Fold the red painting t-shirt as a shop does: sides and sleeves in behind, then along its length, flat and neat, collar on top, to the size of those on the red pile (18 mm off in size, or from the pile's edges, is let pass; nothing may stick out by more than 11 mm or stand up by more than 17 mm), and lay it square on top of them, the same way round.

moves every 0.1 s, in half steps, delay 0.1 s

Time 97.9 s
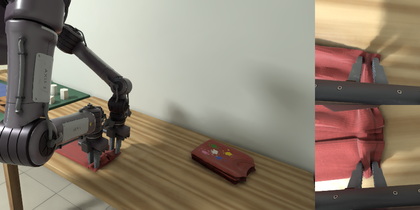C521 R454641437503600505587500451019e442562348 L469641464499600497587500451018e412532489

L494504503
R498506498500500500493 L494506503
R498506498500500500493 L496506503500500502494
R497504496 L494504503500500502494
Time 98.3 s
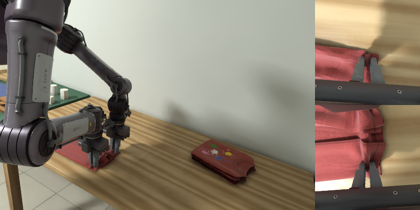C521 R454641437502600505587500451008e442562348 L469641464499600497587500451008e412532490

R497506496 L494506501
hold
L494504501
hold
hold
L496504501
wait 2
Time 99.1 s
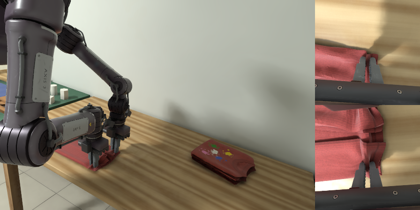C521 R454642437502600505587500451008e442562348 L469641464498600497587500451008e412532490

R497502496498498498500 L496500503500498500500
R499496496 L498494502
R501490496 L500488500
R501482494 L502482498500500498500
R501476494500500498500 L502478498
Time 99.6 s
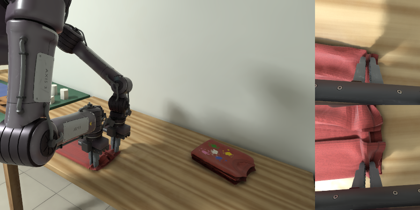C521 R454640437503600504587499452008e442562348 L469640464498600497588500452007e412532490

R501472494 L504474497
R503470493502500498500 L506468497500500498500
R505468493501498496500 L508466497
R507468493 L508466497500500498500
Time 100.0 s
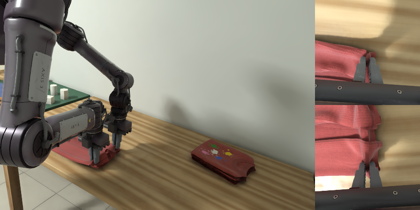C521 R455635435504600505587499452008e441561345 L471634463500600497587499452007e412529493

R507468493500500498500 L507466495
R505466493 L508466497500500498500
R505466493502500498500 L507468495500500498500
R507468493501500496500 L507468495
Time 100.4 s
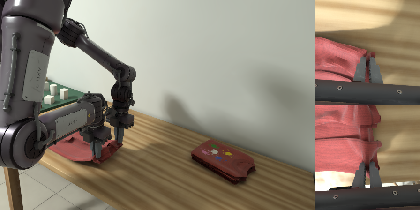C521 R457627434506600505588497452008e438560343 L473627462501600497587497451007e413526495

R509470493 L509468495500500498500
R509470493500500498500 L509468495500500498500
R509470495501500496500 L507468495500500498500
R509470495 L507468493500500498500
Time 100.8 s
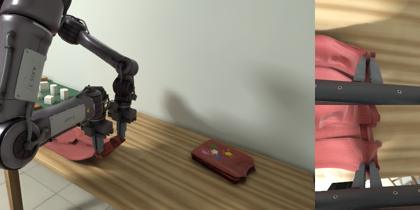C521 R460620432508600506588496452008e436559341 L476620461502600496587496452007e414523496

R509470493500500498500 L509470493500500498500
R509470493500500498500 L511470492500500498500
R511470492501500496500 L511470492500500498500
R511472492 L511472492499500496500
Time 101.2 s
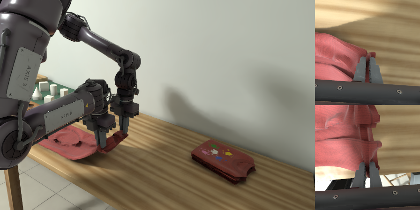C521 R462614431510599507588495452008e433558341 L478613460504600496587495452007e415520496

R511472492 L511472492
R511472492502500498500 L509472495
R511474490501500496500 L511472492500500498500
R511474492 L511474490
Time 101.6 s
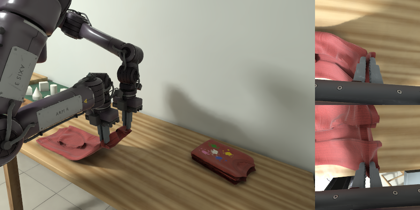C521 R465608429512599508587494452008e428558341 L481607458505600496587494452007e416518496

R513474492499500496500 L511474490500500498500
R511476492 L511476492e511480494
R511478492500500498500 L509478493500500498500e513476494
R507482495502500498500 L507482495e508480497
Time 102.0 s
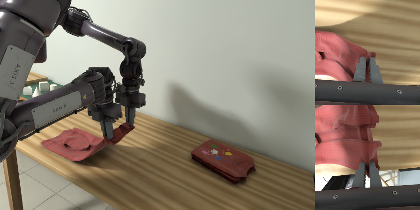C521 R469602427514599508587491452008e425557341 L484602456506600496587492452007e418514495

R505486495 L505486495500500498500e509484495
R503488495 L504488497
R502492498 L502490498
R500496500
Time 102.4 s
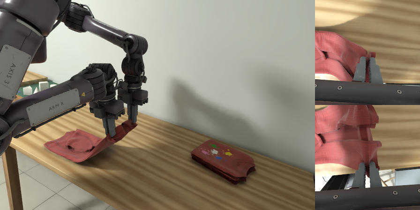C521 R471599426515599509587491452008e422557342 L486598455507600496587491452007e420511494

R500498500500500498500
L498498500
hold
hold
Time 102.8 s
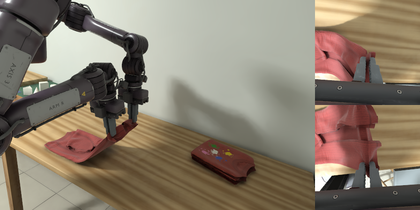C521 R471599426515598509587491452008e423557342 L487598455507600496587491452007e420511494

hold
R492498501 L494498501
R488496504502500500500 L490498503500500498500
R485496506 L489498506
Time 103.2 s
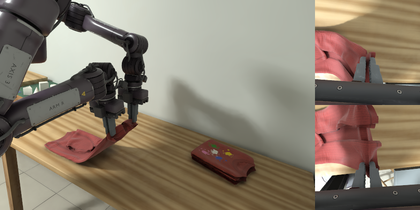C521 R471598426515598509587491452008e423557342 L486598455508600496587491452007e420510494

R483496506500500498500 L485498506500500498500
R481496509 L481496507
R479498511 L479496509500500498500
R477498511498498498500 L478496513497500496500
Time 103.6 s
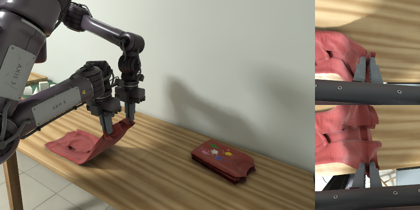C521 R467598428516598509587490452008e427557340 L483598457509600496587490452007e418511498

R473498512 L474498514
R470498514499500496500 L470500514498500498500
R468498515499500496500 L470500514499500496500
R468500515498500498500 L468500517499500496500
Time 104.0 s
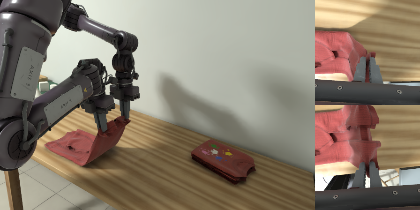C521 R462598431519598508587487452008e436558339 L478597460511599494587487452007e412512504

R466502517498500498500 L464500517497500496500
R464502519497500496500 L464502517
R466502517497500496500 L466504517497500496500
R466504515499500496500e518510528 L468504517
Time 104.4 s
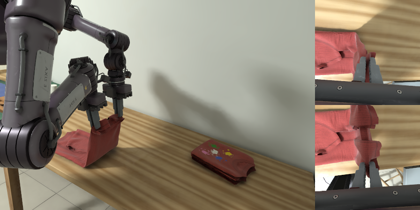C521 R454598435521598506587484452008e446560344 L470598464514599492586484452007e403513512

R466506517499500496500e516512530 L466504517497500496500
R466508517498500498500 L466506515
R466508517498500498500 L466508517499500496500
R466508515497500496500 L468510517499500496500
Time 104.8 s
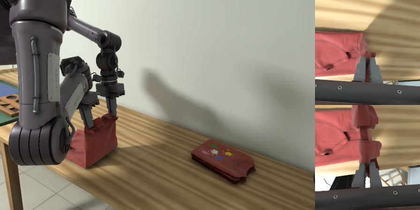C521 R448600439523597505586482452008e449562349 L464599467516598491586482452007e397514516

R468510515 L468510515497500496500
R468510517500500498500 L470510514497500496500
R470512514497500496500 L470512514
R470514514497498496500 L470514514497500496500
